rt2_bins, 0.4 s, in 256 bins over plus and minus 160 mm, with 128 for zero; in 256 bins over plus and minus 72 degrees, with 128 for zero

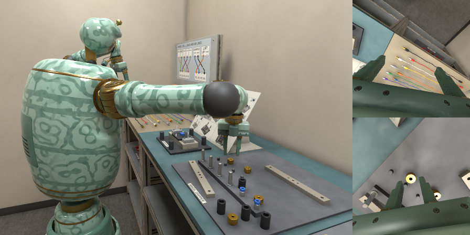R 467 -396 57, 0 0 -100, 64 -77 0, 35. L 378 298 273, 21 0 -98, -1 100 0, 110. Base. Camera -214 -864 388, 63 74 -24, 76 -65 0

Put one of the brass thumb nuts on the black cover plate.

0 128 128 118 128 128 128 173 128 128 128 128 128 128 0 128 128 128
